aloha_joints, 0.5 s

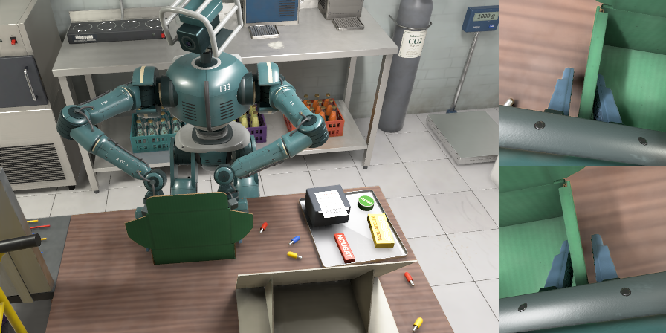R joints 104 36 -124 108 57 -60 81, 533 -177 25, 53 -9 -84, 5 -99 13, 22. L joints 95 21 -111 102 -123 74 -91, 518 73 25, 52 12 -85, 1 -99 -13, 23. Torso joints 368. Base. Camera 1486 67 1132, -77 4 -64, 6 100 0
[1.658, 0.369, -1.943, 1.783, -2.143, 1.299, -1.592, 0.21, 1.822, 0.623, -2.171, 1.879, 0.995, -1.045, 1.413, 0.20, 0.368, 0.000, 0.000, 0.000]

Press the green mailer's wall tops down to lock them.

[1.613, 0.417, -1.946, 1.793, -2.200, 1.224, -1.538, 0.13, 1.733, 0.685, -2.116, 1.865, 0.933, -0.986, 1.429, 0.13, 0.366, 0.000, 0.000, 0.000]
